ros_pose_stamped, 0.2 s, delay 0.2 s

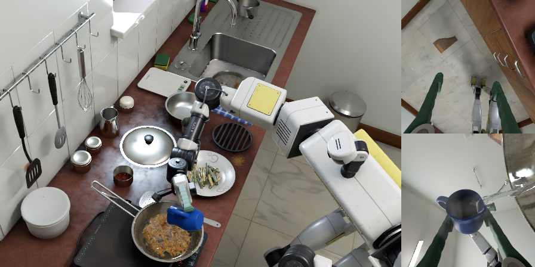R 649 -89 1085, 22 94 25, -16 29 -94, 71. L 578 291 1032, -5 0 -100, 0 -100 0, 124. Camera 1079 616 2298, -36 -61 -71, -91 40 12
right_pose: {position: {x: 0.6493, y: -0.0887, z: 1.0854}, orientation: {x: -0.596, y: 0.138, z: -0.002, w: 0.791}}
right_gripper: {position: 0.0715}
left_pose: {position: {x: 0.5782, y: 0.2910, z: 1.0316}, orientation: {x: 1.000, y: 0.001, z: -0.026, w: 0.000}}
left_gripper: {position: 0.1240}

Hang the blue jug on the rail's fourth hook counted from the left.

right_pose: {position: {x: 0.6536, y: -0.0937, z: 1.0963}, orientation: {x: -0.561, y: 0.173, z: 0.031, w: 0.809}}
right_gripper: {position: 0.0619}
left_pose: {position: {x: 0.5782, y: 0.2911, z: 1.0320}, orientation: {x: 1.000, y: 0.001, z: -0.026, w: 0.000}}
